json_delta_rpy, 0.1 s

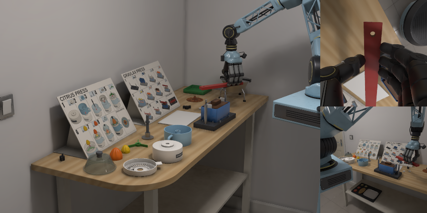R 696 -184 184, -4 1 -100, -94 35 4, 26, tips 0 -29 175, 30 20 178, 0 20 178, -30 21 178. Base. Camera -857 1964 813, 67 -68 -28, -71 -70 0

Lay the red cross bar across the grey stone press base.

{"arm": {"position": {"x": -5.7, "y": 10.5, "z": 6.2}, "rotation": {"roll": 0.1, "pitch": 0.0, "yaw": 5.3}, "grip": 0.07}}
